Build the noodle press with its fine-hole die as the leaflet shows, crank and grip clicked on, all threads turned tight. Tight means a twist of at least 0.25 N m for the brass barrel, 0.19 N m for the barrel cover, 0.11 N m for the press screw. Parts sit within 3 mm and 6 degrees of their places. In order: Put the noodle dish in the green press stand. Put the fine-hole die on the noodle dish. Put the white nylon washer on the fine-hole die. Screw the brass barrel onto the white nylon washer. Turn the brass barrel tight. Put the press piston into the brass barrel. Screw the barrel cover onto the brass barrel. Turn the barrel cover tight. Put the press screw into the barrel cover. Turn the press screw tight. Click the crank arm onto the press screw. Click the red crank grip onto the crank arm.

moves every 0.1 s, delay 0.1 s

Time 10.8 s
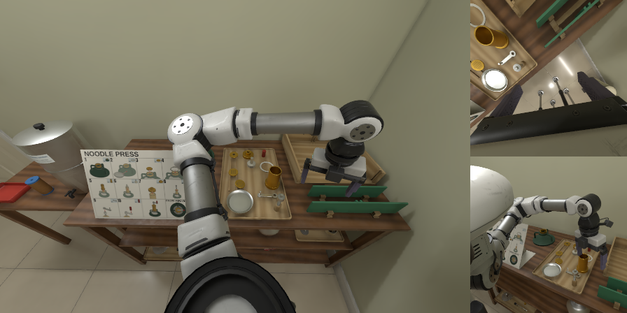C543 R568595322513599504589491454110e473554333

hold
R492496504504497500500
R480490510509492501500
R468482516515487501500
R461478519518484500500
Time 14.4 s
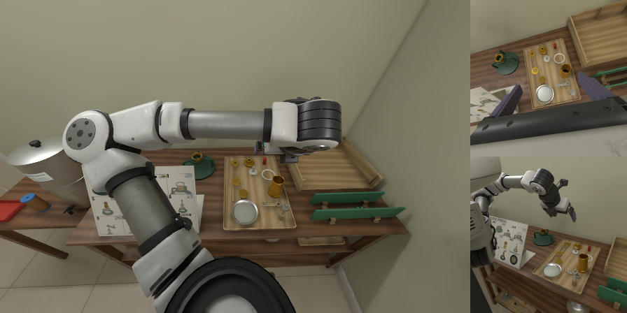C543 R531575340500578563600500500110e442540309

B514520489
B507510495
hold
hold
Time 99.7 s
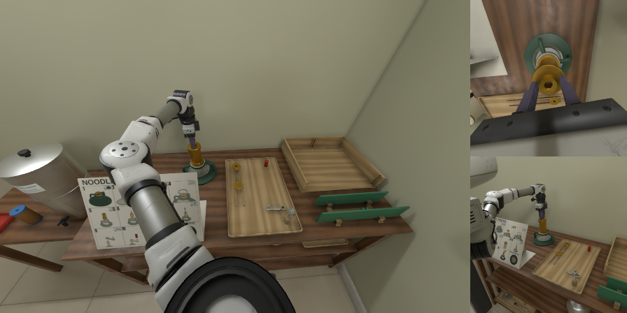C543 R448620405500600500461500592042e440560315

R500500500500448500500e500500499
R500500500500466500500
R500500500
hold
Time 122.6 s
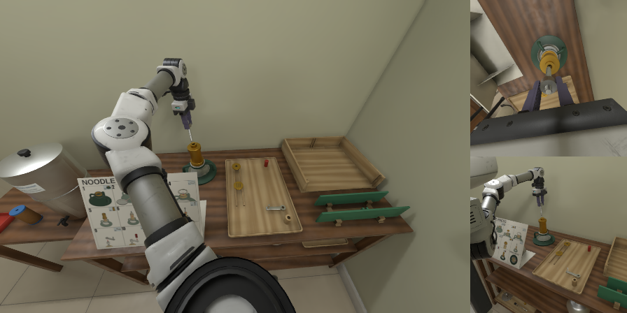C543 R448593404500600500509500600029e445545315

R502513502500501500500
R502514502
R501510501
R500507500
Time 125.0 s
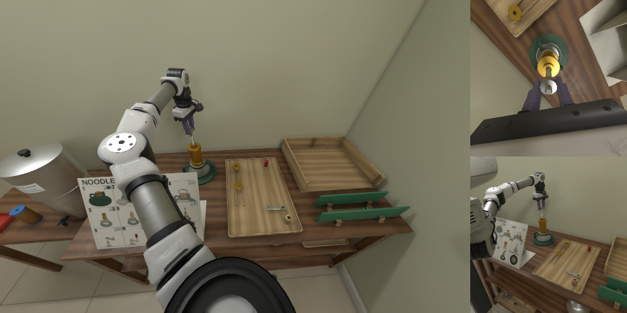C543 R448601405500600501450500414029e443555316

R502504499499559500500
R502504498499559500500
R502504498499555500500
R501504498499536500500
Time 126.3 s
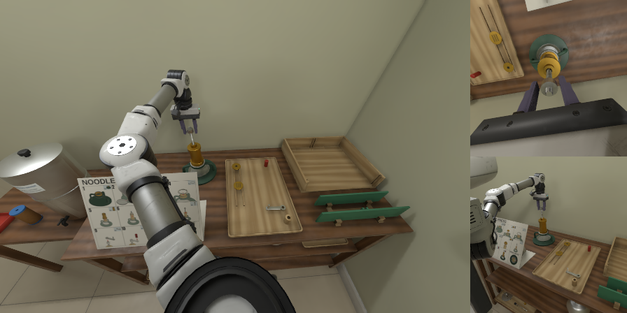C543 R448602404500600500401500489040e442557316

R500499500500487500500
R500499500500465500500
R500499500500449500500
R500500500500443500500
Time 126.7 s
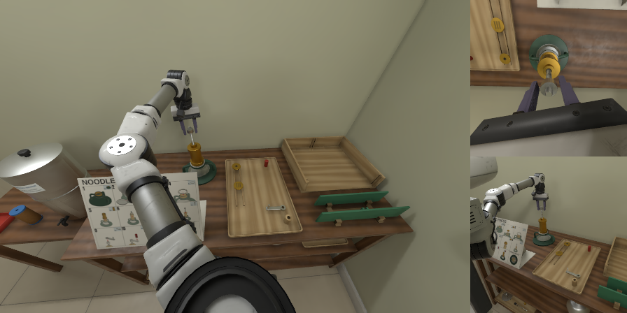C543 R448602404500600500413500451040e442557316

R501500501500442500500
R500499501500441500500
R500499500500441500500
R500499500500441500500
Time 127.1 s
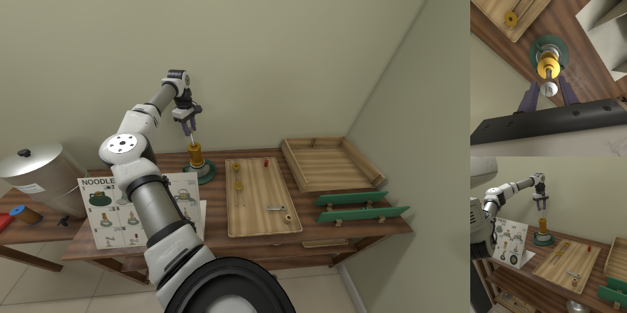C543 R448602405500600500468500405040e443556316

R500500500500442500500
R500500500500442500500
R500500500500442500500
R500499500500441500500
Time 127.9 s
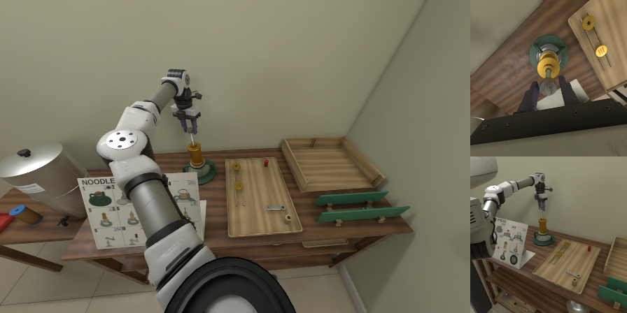C543 R448602405500600500599500486040e443553316

R500499500500441500500
R500499500500442500500
R500499500500442500500
R500500500500442500500
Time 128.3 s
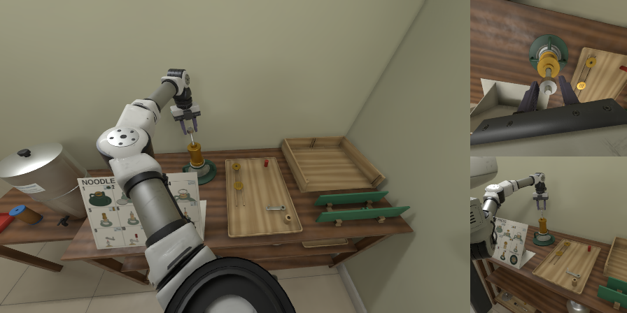C543 R448601405500600500577500563040e444551316

R499500500500441500500
R500500501501441500500
R500499500501442500500
R500499500500442500500
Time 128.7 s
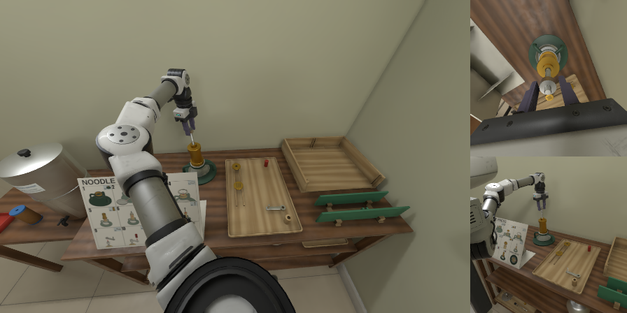C543 R448602405500600500516500599040e444550316

R500499500500441500500
R500500501500441500500
R500500500500454500500
R500500500500476500500
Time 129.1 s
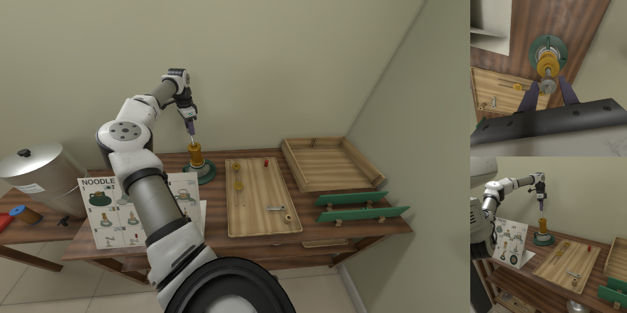C543 R448601405500600500439500579040e445548315

hold
hold
R500499500500501500484
hold
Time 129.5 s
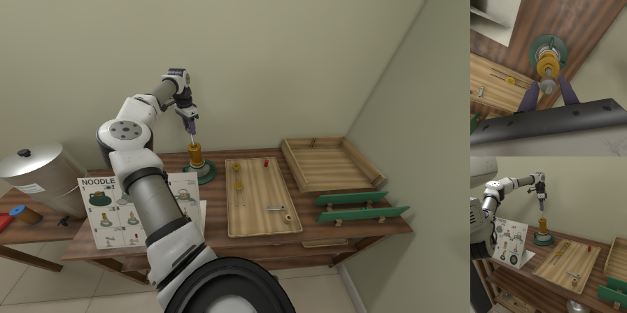C543 R448601405500600500430500571040e445547315

hold
hold
hold
hold
R500501500500500500493
R500501500500500500504
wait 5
R500501500500523500500
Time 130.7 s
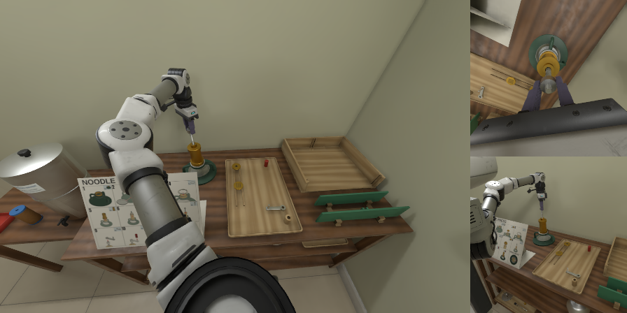C543 R448601405500600500430500571029e445547315

R500501500500546500500
R499502500500558500500
R499502500500558500500
R499502500500559500500
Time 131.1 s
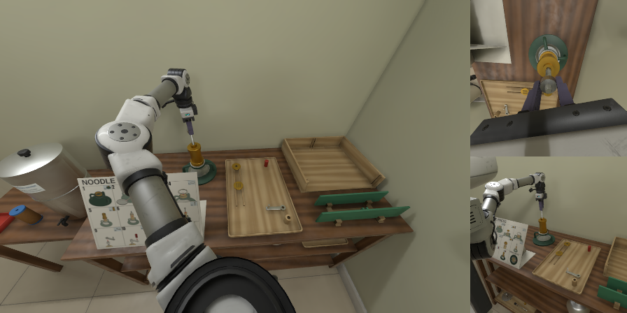C543 R448601405500600500484500599029e444549315

R499502501500559500500
R499502501500559500500
R499502501500559500500
R500502501500559501500
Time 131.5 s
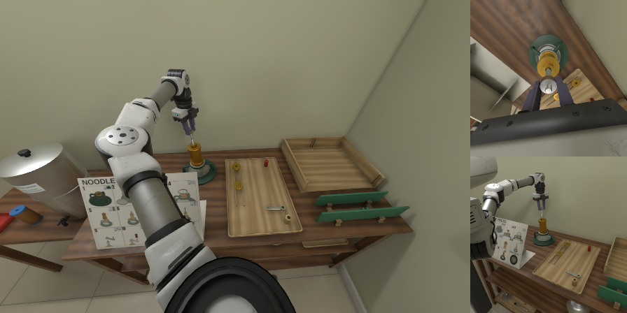C543 R448602405500600500563500578029e443551316

R500502501500559501500
R500502502500559500500
R500502502500559500500
R500502502500559501500
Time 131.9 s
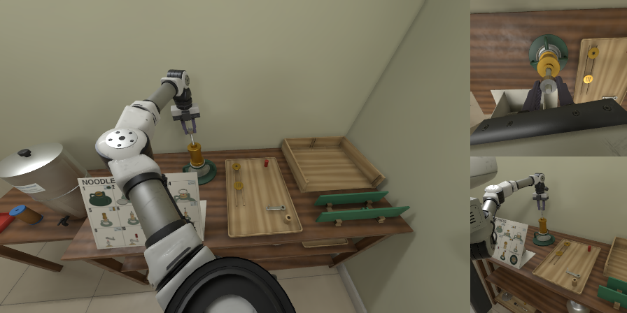C543 R448602405500600500600500506029e443553316

R500502502500559500500
R501502502500559500500
R501502502500559500500
R501502502500559500500
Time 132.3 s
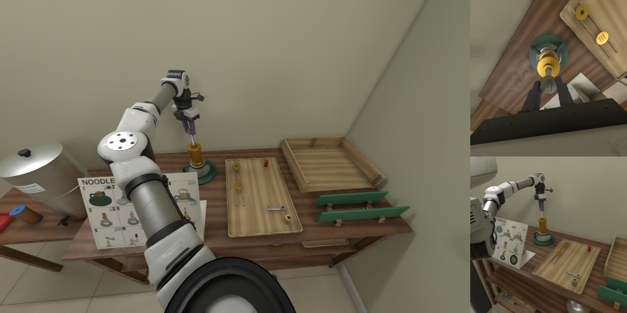C543 R448602405500600500579500438029e443554316

R501502501500559500500
R501503501500559500500
R501503501500559500500
R502503501500559500500
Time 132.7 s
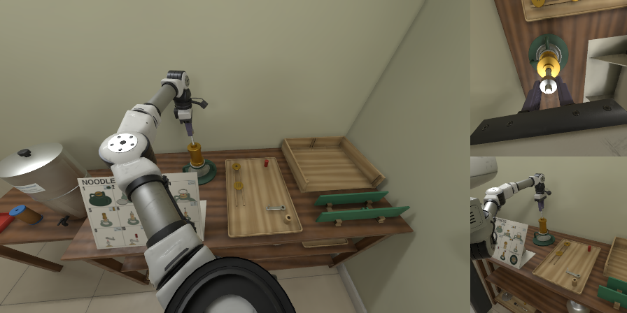C543 R448603405500600500497500400029e443556316

R502503501500559500500
R502503500500559500500
R501503500500560500500
R501503500500560500500
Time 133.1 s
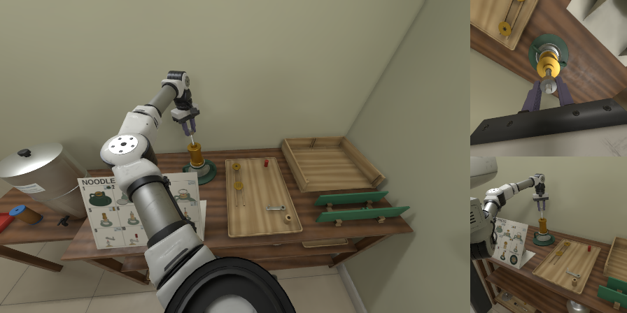C543 R448603405500600500431500427029e443557316

R501503500500555500500
R501502500500536500500
hold
hold
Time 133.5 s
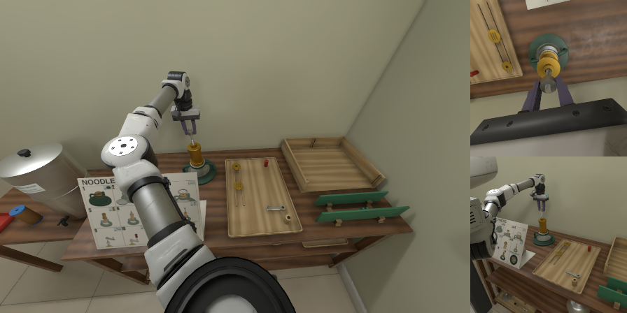C543 R448603405500600500400500491029e442558316

hold
R501502499500500500511
hold
hold
hold
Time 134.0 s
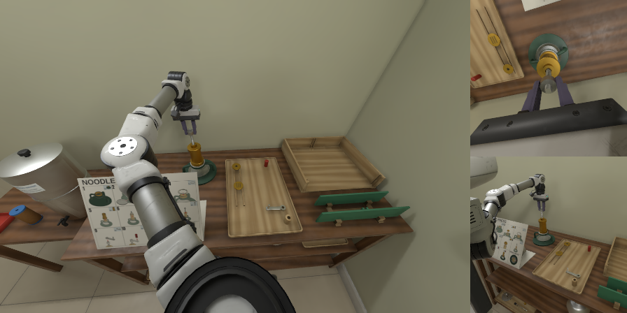C543 R448604405500600500400500494038e442558316

R500501500
hold
R500499501500488500500
R500499500500468500500
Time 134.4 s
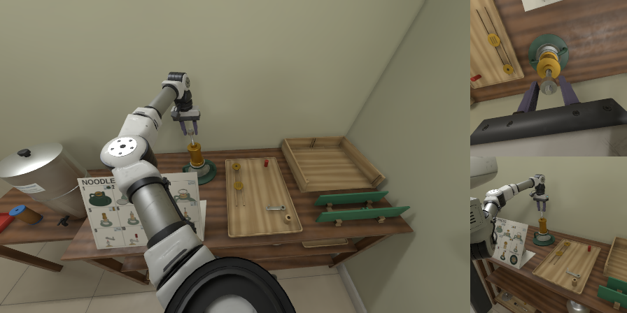C543 R448604405500600500401500488040e442558316

R500500500500452500500
R500500500500446500500
R500500500500445500500
R500500500500445500500
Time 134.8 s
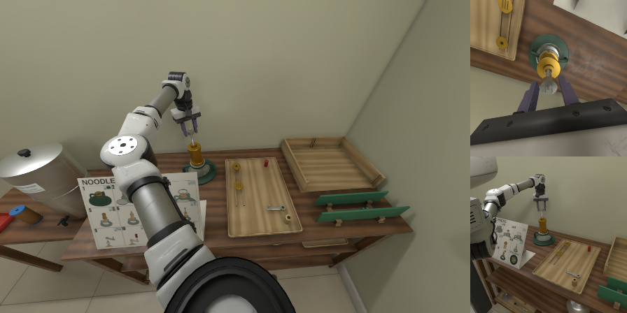C543 R448604405500600500426500433040e442557316

R500500500500445500500
R500500500500445500500
R500500500500445500500
R500500500501445500500
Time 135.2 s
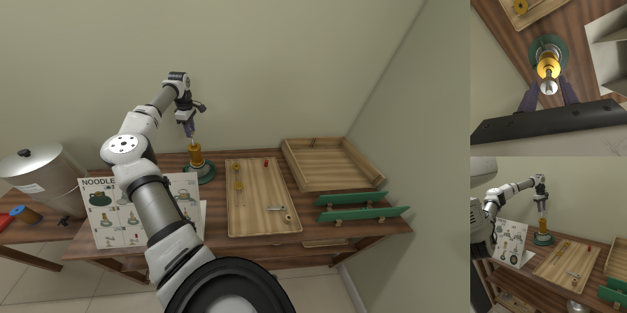C543 R448604405500600500505500400040e443556316

R500500500501446500500
R500500500500446500500
R500500500500445500500
R501500500500445500500
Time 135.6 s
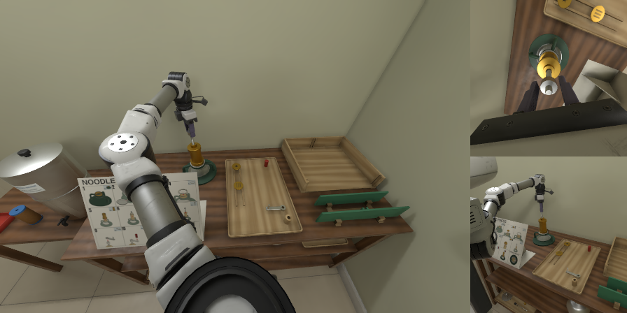C543 R448604405500600500566500425040e443555316

R500500500501445500500
R500500500501445500500
R500500500500445500500
R500499500500446499500
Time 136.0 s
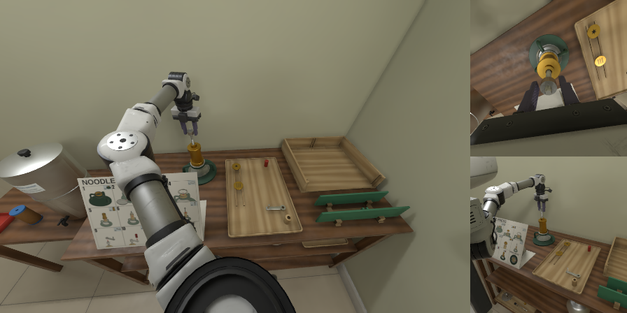C543 R448604405500600500600500503040e443554316

R500499500500446500500
R499500500500445500500
R500500501500445500500
R500500500501445500500
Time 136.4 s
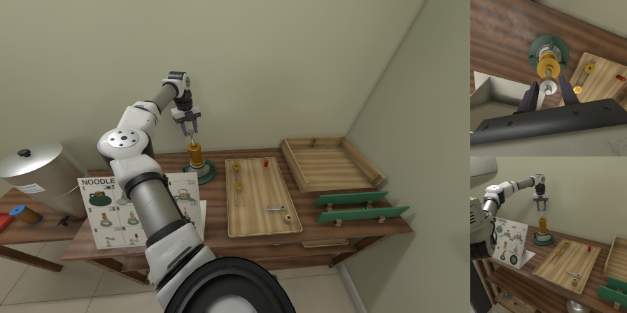C543 R448604405500600500570500572040e443553316

R500500500500446500500
R500500500500446500500
R501500500500445500500
R500500500500445500500
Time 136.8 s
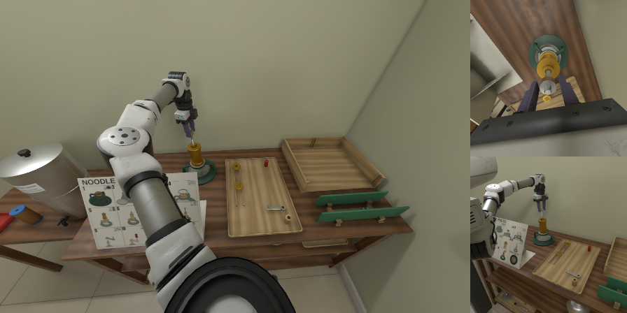C543 R448604405500600500510500600040e444551316

R499499500500445500500
R500500500500445500500
R500500500500457500500
R500500500500478500500
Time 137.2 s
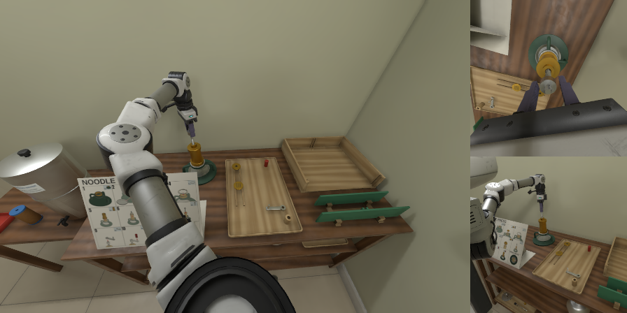C543 R448604405500600500434500575040e445549315

hold
hold
R500500500500500500483
hold
hold
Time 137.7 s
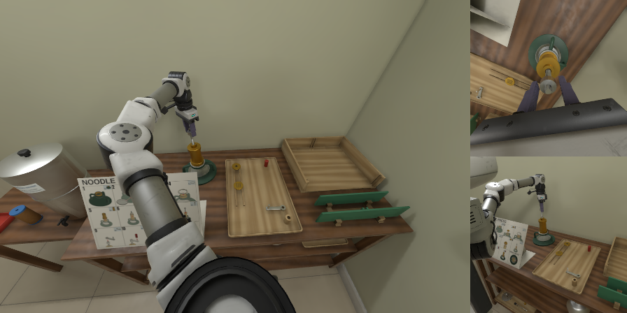C543 R448604405500600500429500571040e445549316

hold
hold
hold
hold
R500500500500500500493
R500500500500500500504
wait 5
R500500500500523500500
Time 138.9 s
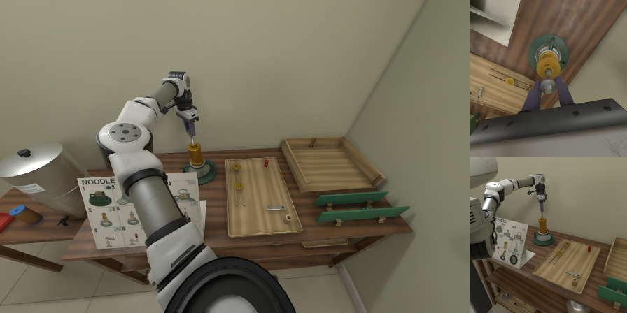C543 R448604405500600500429500571029e445549315

R500501500500546500500
R500501500500558500500
R499501500500559500500
R499501501500559500500
